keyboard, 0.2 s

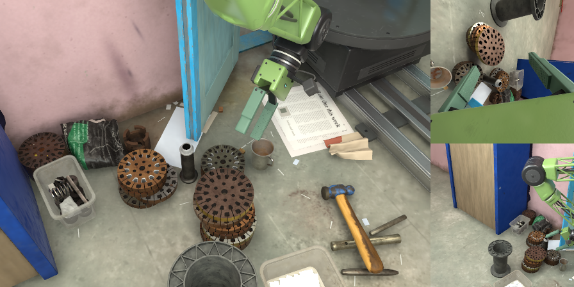R 74 663 568, -44 61 -65, -34 -79 -51, 104. Camera 880, 0 78 63, 100 0 0

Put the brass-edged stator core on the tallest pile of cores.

esc
